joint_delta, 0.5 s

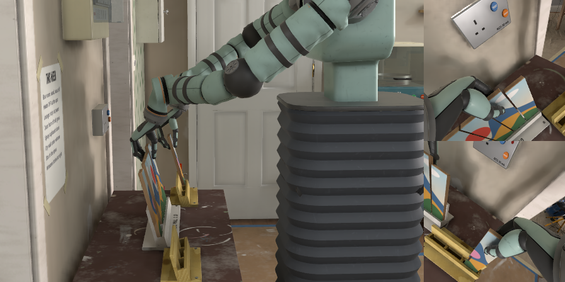R joints 35 66 -62 88 78 -42 50, 444 -334 158, -25 25 -94, 97 -1 -26, 6, tips 13 31 105, 18 49 106, 3 50 106. L joints 52 -1 -50 53 47 -73 80, 499 -96 172, -26 -23 -94, -96 4 26, 5, tips 13 -29 105, 18 -47 106, 3 -47 105. Torso joints 329. Base. Camera 387 1573 531, -4 -98 -19, -100 4 0

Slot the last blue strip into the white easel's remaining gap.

R499498499497500501498494t500506498i500497499m500498499 L516494468451528539487495t501494498i500503499m500503499 T501 B500500500
